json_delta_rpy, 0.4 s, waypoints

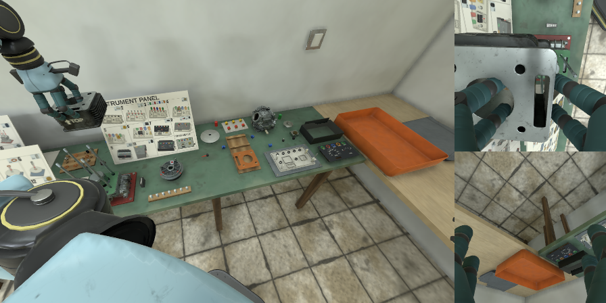R 420 -338 1138, 34 0 -94, 0 100 0, 112, tips 19 -66 131, 19 66 131, -19 66 131, -19 -66 131. L 239 662 1164, 5 6 -100, -69 -72 -8, 40, tips 19 27 130, 19 -29 131, -19 -29 131, -19 27 131. Base. Head 31 49. Camera 120 45 1460, 56 34 -75, 52 -85 0

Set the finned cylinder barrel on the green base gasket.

{"right": {"position": {"x": -1.2, "y": -1.2, "z": 0.1}, "rotation": {"roll": 0.1, "pitch": -0.1, "yaw": 0.0}, "thumb": {"thumb_x": 0.0, "thumb_y": 0.2, "thumb_z": 0.1}, "index": {"index_x": 0.0, "index_y": -0.3, "index_z": 0.1}, "middle": {"middle_x": 0.0, "middle_y": -0.3, "middle_z": 0.1}, "ring": {"ring_x": 0.0, "ring_y": 0.3, "ring_z": 0.1}}, "left": {"position": {"x": -106.9, "y": -26.4, "z": -58.6}, "rotation": {"roll": 1.1, "pitch": -0.7, "yaw": -0.1}, "grip": 0.23, "thumb": {"thumb_x": 0.0, "thumb_y": -34.0, "thumb_z": -15.0}, "index": {"index_x": 0.0, "index_y": 52.2, "index_z": -35.4}, "middle": {"middle_x": 0.0, "middle_y": 52.2, "middle_z": -35.4}, "ring": {"ring_x": 0.0, "ring_y": -49.8, "ring_z": -33.2}}, "base": {"forward": 0.0, "left": 0.1, "turn_left": 0.0}}
